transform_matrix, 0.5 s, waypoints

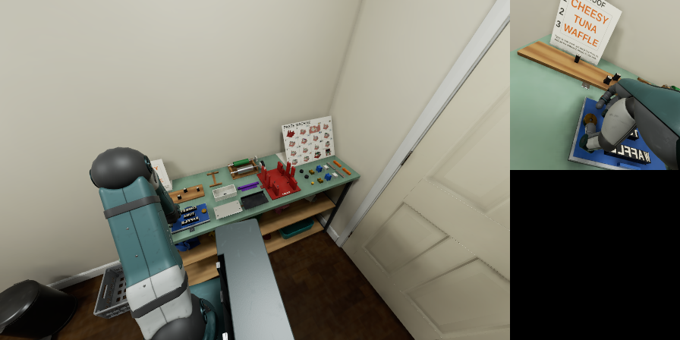R 195 -485 37, 26 -3 -97, -11 -99 0, 20, tips 17 22 106, 17 71 108, 6 43 74. Base. Head -105 41. Camera -82 91 797, -20 -73 -66, -97 26 0
matrix: 0.960 -0.113 0.256 0.195 -0.109 -0.994 -0.027 -0.485 0.257 -0.002 -0.966 0.037; gripper: 0.020; thumb: 0.017 0.022 0.106; index: 0.017 0.071 0.108; middle: 0.006 0.043 0.074
base: 0.000 0.000 0.000
head: -1.834 0.721

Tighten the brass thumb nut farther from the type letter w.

matrix: 0.991 -0.037 0.130 0.141 -0.036 -0.999 -0.014 -0.457 0.130 0.010 -0.991 0.117; gripper: 0.022; thumb: 0.017 0.021 0.106; index: 0.016 0.073 0.108; middle: 0.006 0.044 0.074
